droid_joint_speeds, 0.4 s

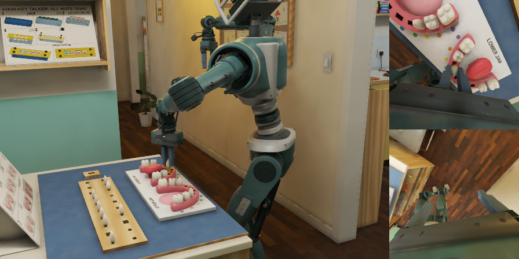R joints -5 116 23 119 -59 92 -144, 335 -345 1165, 0 0 -100, 0 -100 0, 110. L joints 49 82 -79 135 -116 73 -41, 273 304 874, 0 -1 -100, 99 -13 0, 16. Torso joints 440. Base. Camera -327 1579 1371, 35 -90 -26, -93 -36 -2

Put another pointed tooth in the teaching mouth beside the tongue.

[0.00, 0.00, 0.00, 0.00, 0.00, 0.00, 0.00, 0.00, -0.07, -0.05, -0.05, -0.07, -0.10, -0.07, 0.00, 0.91, 0.000, 0.000, 0.000, 0.000]
